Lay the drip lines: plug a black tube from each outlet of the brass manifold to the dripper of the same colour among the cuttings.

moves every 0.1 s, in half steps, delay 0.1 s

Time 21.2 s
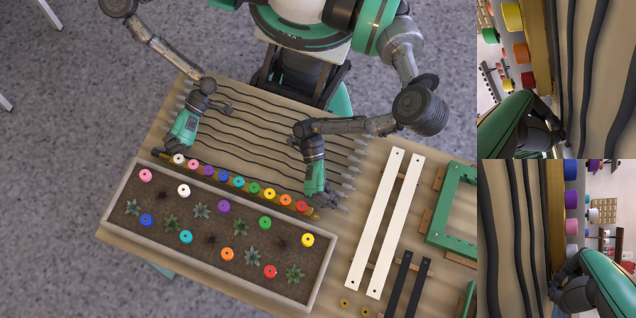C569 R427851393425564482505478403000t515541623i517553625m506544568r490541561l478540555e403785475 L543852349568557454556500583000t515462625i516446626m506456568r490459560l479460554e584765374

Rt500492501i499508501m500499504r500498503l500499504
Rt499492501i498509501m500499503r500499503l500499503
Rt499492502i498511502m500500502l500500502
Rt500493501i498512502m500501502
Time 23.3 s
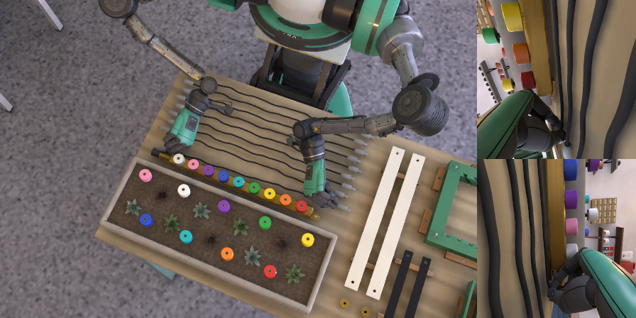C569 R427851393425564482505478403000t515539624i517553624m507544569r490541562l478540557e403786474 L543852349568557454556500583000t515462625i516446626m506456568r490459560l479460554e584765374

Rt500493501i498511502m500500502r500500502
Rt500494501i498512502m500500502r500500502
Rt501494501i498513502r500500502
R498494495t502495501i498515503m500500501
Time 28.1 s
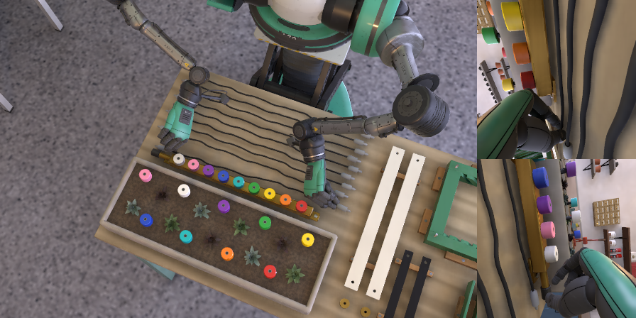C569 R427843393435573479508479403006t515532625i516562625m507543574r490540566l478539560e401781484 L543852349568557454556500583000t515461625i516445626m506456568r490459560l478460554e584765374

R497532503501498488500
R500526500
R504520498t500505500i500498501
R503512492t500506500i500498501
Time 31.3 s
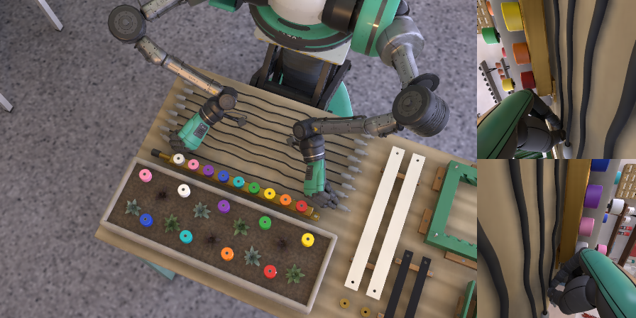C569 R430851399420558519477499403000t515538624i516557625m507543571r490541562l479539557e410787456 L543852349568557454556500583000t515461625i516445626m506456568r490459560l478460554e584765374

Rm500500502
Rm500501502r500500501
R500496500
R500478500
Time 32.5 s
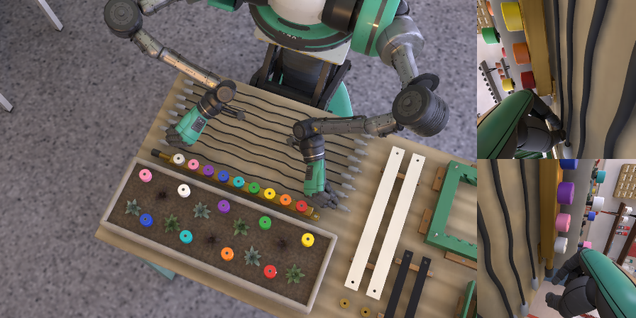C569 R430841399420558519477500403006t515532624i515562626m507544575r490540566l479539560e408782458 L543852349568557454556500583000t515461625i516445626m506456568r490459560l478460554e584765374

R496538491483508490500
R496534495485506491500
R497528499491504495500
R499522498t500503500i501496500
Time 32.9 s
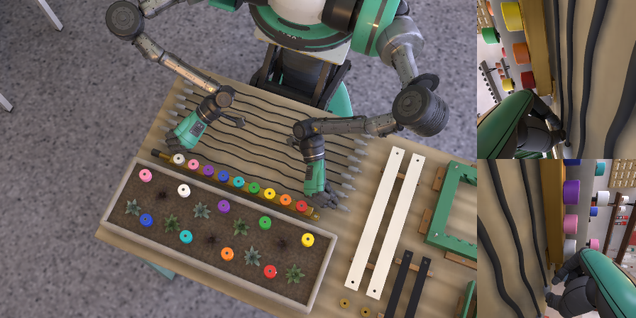C569 R430849398425564516471491405006t515532624i515562626m507544575r490540566l479539560e408787458 L543852349568557454556500583000t515461625i516445626m506456568r490459560l478460554e584765374

R500512496t500505500i501493500
R499504492i501493500
Rt503506500i501493500
Rt503506500i501493499
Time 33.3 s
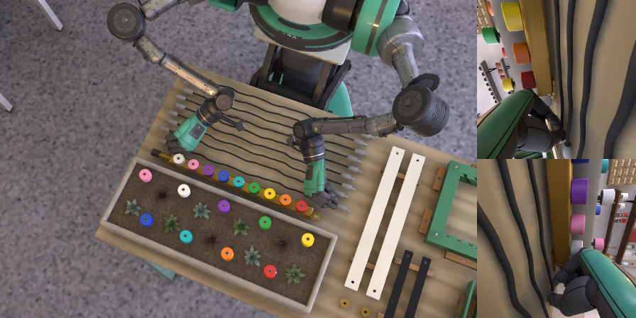C569 R429851397426565516470489405000t513535625i516556626m507544575r490540566l479539560e409788458 L543852349568557454556500583000t515461625i516445626m506456568r490459560l478460554e584765374

Rt502501500i501493499
Ri501493498
Rt503509498i501493498m500500499r500500499l500500499
Rt503513497i501492497m500500497r500500497l500501498
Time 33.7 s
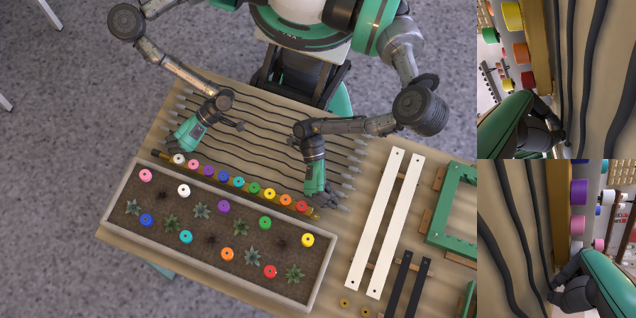C569 R429851396426565516471489405000t513536625i517552626m507544575r490540566l479539560e409788458 L543852349568557454556500583000t515461625i516445626m506456568r490459560l478460554e584765374

Rl501500497
R501502502m500500497r500500497l501500497
R504500505503500501500m500500497r500500497l500500498
R508500508511506504500m500500497r500501498l500501498e507494482
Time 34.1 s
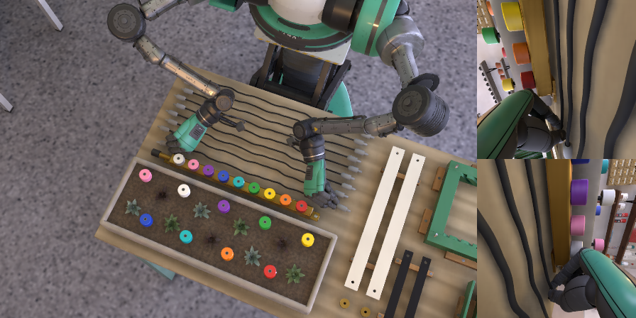C569 R429851397426565516471489405000t513539625i516553626m507544571r490540563l479539557e409788458 L543852349568557454556500583000t515461625i516445626m506456568r490459560l478460554e584765374

R509500509516510506500r500501498
R508502508517510508500m500500497r500501498l500501498
R504502505514510507500t503508497i502491497
R503502503t503505498i501495498m499500500r500500501l501500500
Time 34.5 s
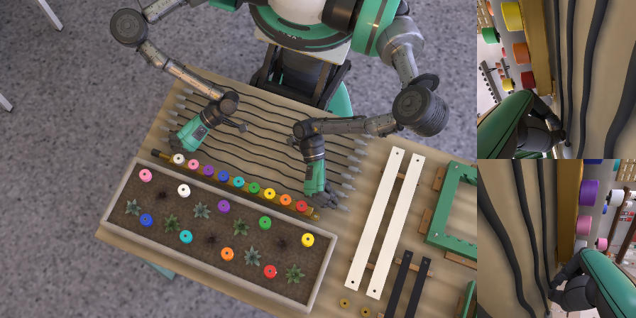C569 R431851399424560526466497406000t513539625i516553626m507544568r490541560l479540555e411788453 L543852349568557454556500583000t515461625i516445626m506456568r490459560l478460554e584765374

Rt503498499i500502499m500499505r500500503l500500502
Rt502495500i499507500m500500506r500500504l501498503
Rt502494500i499508500m500500506r500501503l501498503
Rt501495500i499508500m500500502r500500502l501499503
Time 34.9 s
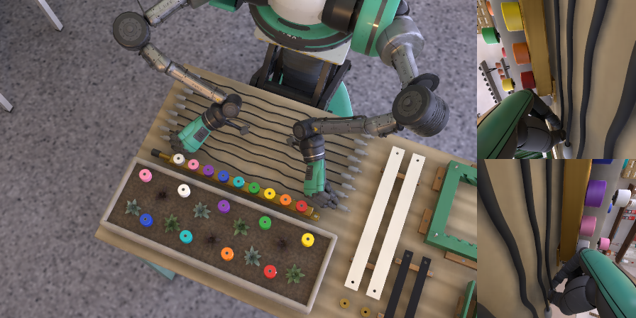C569 R431852400424558530463499407000t514536624i516555625m507543571r490541562l479540556e412789451 L543852349568557454556500583000t515461625i516445626m506456568r490459560l478460554e584765374

Rt500498500i499506500m500500501r500500502l500500502
Ri499504500
Rt500504500i500499500r500499502
R499502498t500506500i500496500
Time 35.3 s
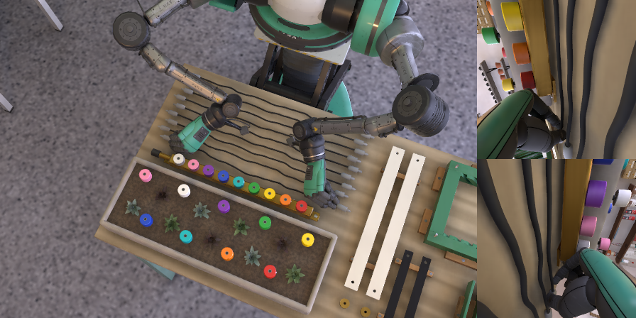C569 R431852400424558529463499407007t514532624i515563625m506544574r490541565l479539559e412789451 L543852349568557454556500583000t515461625i516445626m506456568r490459560l478460554e584765374

R497506499
Rt501505500i501495500
R499506503502500499500t501505500i501495500
Rt501505500i501494500
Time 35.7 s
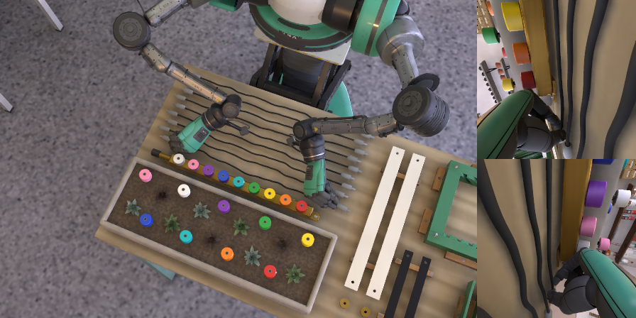C569 R431852399424558529463498407000t514538625i515561626m506544574r490540566l479539559e412789451 L543852349568557454556500583000t515461625i516445626m506456568r490459560l478460554e584765374

Rt500505500i501492499
Rt500506500i501491499
Ri501490498
Ri502489497
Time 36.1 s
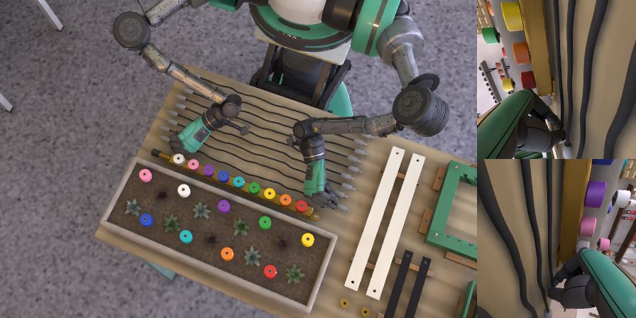C569 R431852399424558529463499407000t515541625i515559627m506544574r490540566l479539559e412789451 L543852349568557454556500583000t515461625i516445626m506456568r490459560l478460554e584765374

Rt501506498
Rt501510497i503485496m500500499r500500498
Rt501515495i503480494m500500497r500500497l500501498
Rt502517494i504478492l501500497
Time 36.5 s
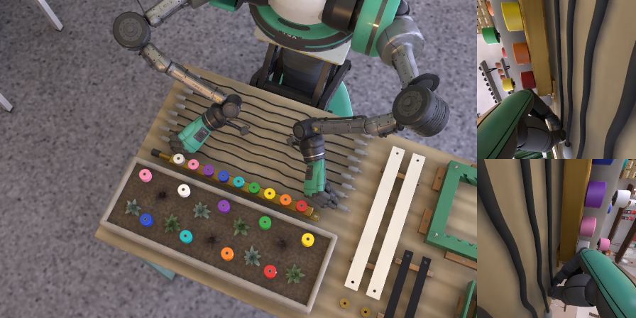C569 R431852399424558529463499407000t515542626i516558627m506544574r490540566l479539559e412789451 L543852349568557454556500583000t515461625i516445626m506456568r490459560l478460554e584765374

Rt502518494m500500497r500500497l501501497
Rm500500497r500500497l501501498
Rm500500497l500500498
Rm500500497r500500497l500500498
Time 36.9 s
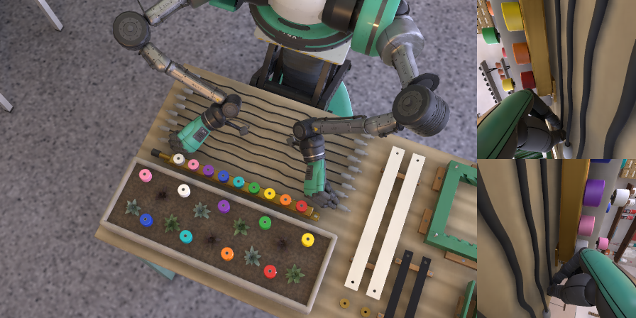C569 R431851399424558529463498407000t517543626i518557627m506544570r491540562l479540556e412789452 L543852349568557454556501583000t515461625i516445626m506456568r490459560l478460554e584765374

Ri501479492m500500497l500500498
R501506502502500495500t500520492i502475490m500500497r499500497l500501498 L500498500503500501500r500500501
R503498501500500491500t500521492m500500497l500501498 L497488499504500505500m500500501
R506478499498500486500r500501498 L496470500507498512500
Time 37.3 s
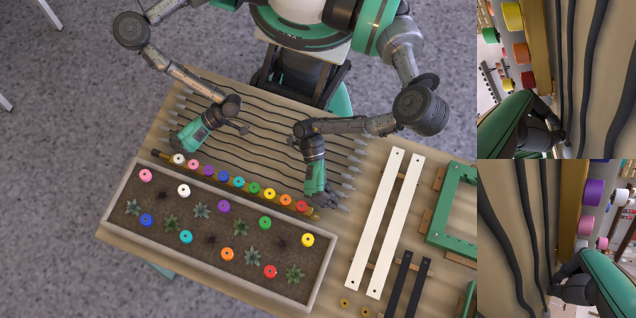C569 R431851399424558529463498407000t517543626i518556627m507544566r490540559l479540553e412789452 L543852349568557454556500583000t515461625i516445626m506456568r490459560l478460554e584765374

R509452496493500479500t501518494i503480493m500501498l500501499 L494452501512498521500
R512440493490500472500t501513496i502486496r500501499l500501499 L496440500514498527500m500500498r500500498l501500499
R515438489490502467500t501513496r499501499 L498436495519496529500m500500497l501499498
R515444485493504464500i501487496r499501499e483472531 L501440488522496530500r500499497
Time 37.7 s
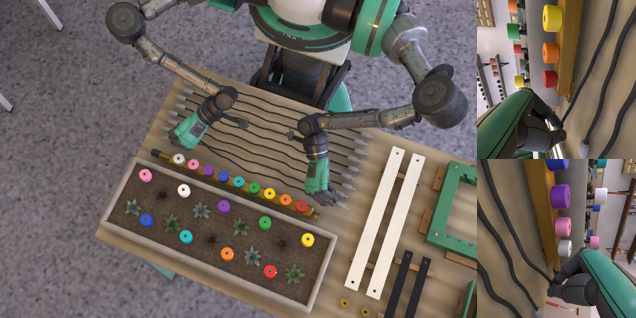C569 R433843398434570526463500407000t515542626i517554626m506545563r490541557l478541551e409785457 L542843349560569460555501584000t516461625i517445626m506456568r490459560l478460554e595759378

R517450479493504464500r500502500 L503446483522496530500m500499498l500499498
R519452479493504464500r500501500 L508452479524494529500m500499498
R518454481493504464500m500500501 L510452478524494529500
R518454481493502464500 L510452478523494527500
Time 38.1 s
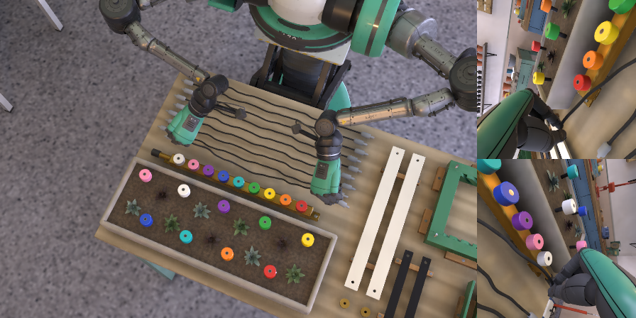C569 R438833394456587523461505408000t514542626i516554626m506545563r490543557l478542551e406781463 L542832346544586475552498586000t516461625i517445626m506455565r490458557l478458552e613758387

R517456479493502464500 L510452478523494527500
R519456479494504466500 L512454477524494529500
R522458475494506466500 L513456475524494529500
R526460471493506464500 L515458469523494527500r500499499
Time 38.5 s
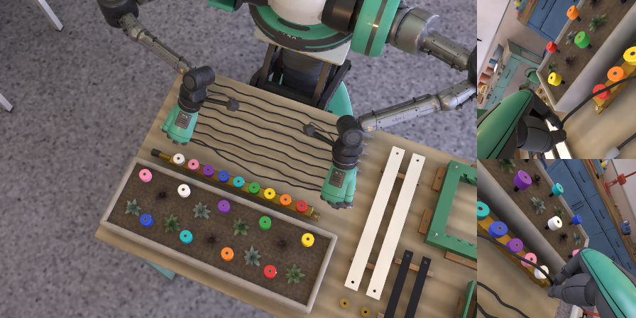C569 R443823390481596519461510408000t514542626i516554626m506545564r490543557l478542551e404779467 L543822342525597493549494587000t516461625i517445626m506455564r490458557l478458552e624761394

R531462467493506464500e503490492 L519460463523492527500
R535462465495506465500 L520462461523490527500
R536462462495508465500 L521462458523490527500
R538464461494508466500 L521462458523490527500
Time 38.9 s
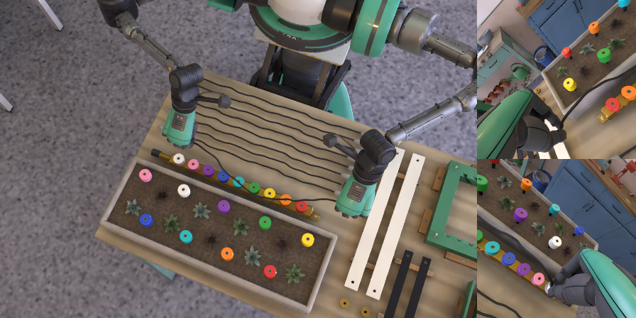C569 R451815382508599515461517410000t514542626i516554626m506545564r490543557l478542551e405777465 L546814336504599511545488588000t516461625i517445626m506455564r490457557l478458552e628764397

R538466463494508466500 L521464458523490527500r500500501
R540466463494508466500 L518466461522492525500
R541468460494508467500 L514468463521492523500
R551476458494506472500 L505474467516492521500r500500499
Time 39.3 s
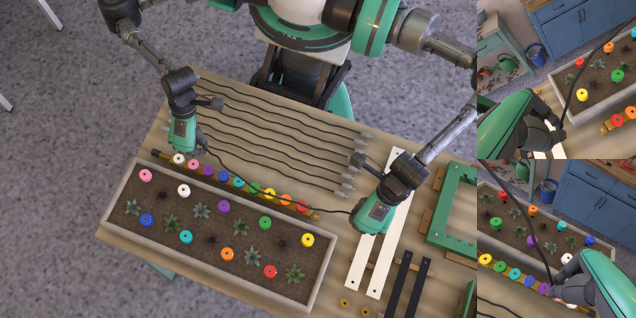C569 R460807374534594509460523411000t514542626i516554626m506545564r490543557l478542551e407778460 L549805327483595528542481589000t516461625i517445626m506455564r490457557l478458552e627764396

R563484455492504477500 L493482475511494519500
R576490449491504484500e527500453 L479490483507494516500
R582494444491504489500t502515495i503485495m500500499e538496442 L469496490504496514500
R587498444491504491500t502517494i503483494e545498439 L464500494500496511500
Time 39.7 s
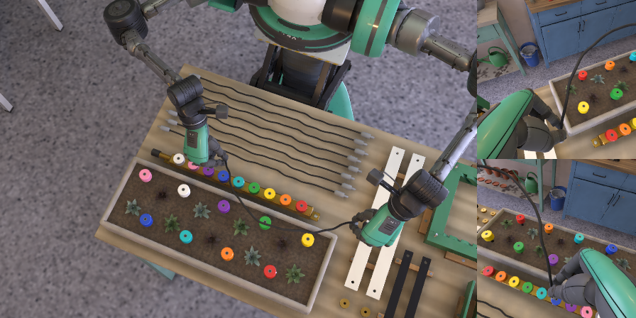C569 R474802363550587503462525411000t514542626i516554626m506545564r490543557l478542551e412779451 L547801322468588536541478589000t516461625i517445626m506455564r490457557l478458552e624762394

R589502443490502493500t502519494i503481493e549502439 L464502494500496511500e488506488
R590502443490502493500t502521493i503480492e555502441 L464500492500496511500
R589502443490504493500t503523492i504478491r500501499e558502444 L464502492500496511500
R585502445490504491500e559502450 L464500494499498512500
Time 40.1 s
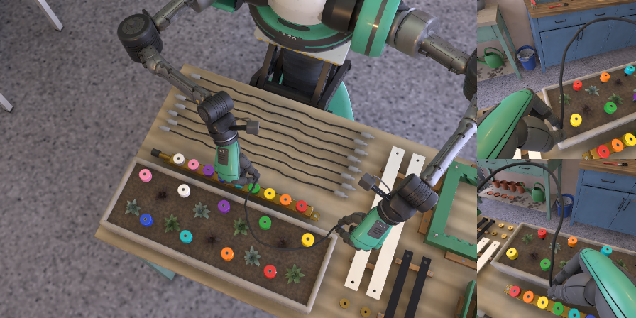C569 R493802350555583497462523410000t514542626i516554626m507545563r490543557l478542551e423779438 L539801320460585536540481589000t516461625i517445626m506455564r490457557l478458552e621763391

R582506448489504494500e560504454 L465504496499498512500
R569516458486502498500e548508466 L472514497494498511500
R551526471481502502500 L479526498488498512500
R530536484480502504500 L489536500483498512500
